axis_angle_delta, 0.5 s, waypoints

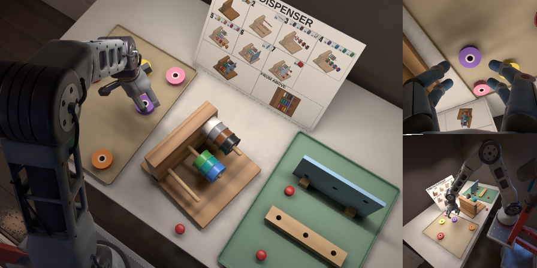R 755 201 92, 14 -1 -99, 42 90 5, 66, tips 19 -41 146, 18 41 146, -18 40 146, -18 -41 146. Base. Camera 414 -245 1124, 30 22 -93, 57 -82 -1

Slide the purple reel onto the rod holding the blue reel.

position: 0.0 0.3 -2.0; rotation: -0.83 -0.28 0.48 3.9; gripper: 6.5; thumb: 0.0 0.1 0.0; index: 0.0 -0.1 0.0; middle: 0.0 -0.1 0.0; ring: 0.0 0.1 0.0
